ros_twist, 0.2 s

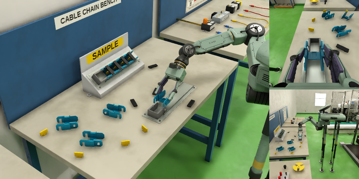R 575 235 84, -14 78 -61, 98 17 0, 57. Base. Camera -205 1179 930, 60 -57 -56, -69 -72 0

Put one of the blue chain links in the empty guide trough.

twist: {linear: {x: 0.018, y: -0.017, z: -0.011}, angular: {x: 0.00, y: 0.00, z: 0.04}}
gripper: {position: 0.045}
cmd_vel: {linear: {x: 0.000, y: 0.000}, angular: {z: 0.00}}
